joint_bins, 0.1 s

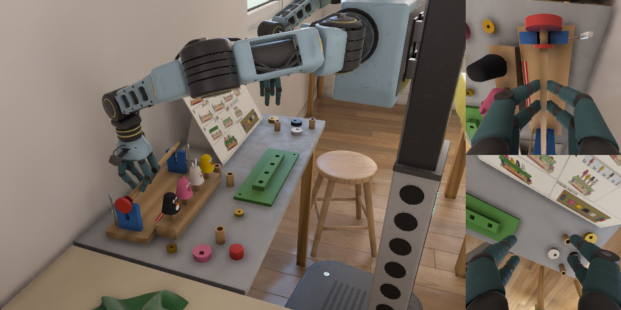R joints 108 43 -122 116 -86 67 -58, 412 -151 169, 0 0 -100, 61 -80 0, 79, tips 19 -47 131, 19 47 131, -19 47 131, -19 -47 131. L joints 92 62 -116 77 -79 68 25, 493 419 106, -4 -6 -100, 97 23 -6, 2, tips 18 10 130, 19 -9 131, -19 -9 131, -19 10 130. Torso joints 727. Base. Camera -160 1012 631, 47 -75 -47, -85 -52 -3

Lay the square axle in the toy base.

128 128 128 128 128 128 128 179 128 128 128 128 128 128 128 128 128 128 128 128 127 126 128 126 128 128 128 0 128 128 128 128 128 128 128 128 128 128 128 128 128 128 128 128
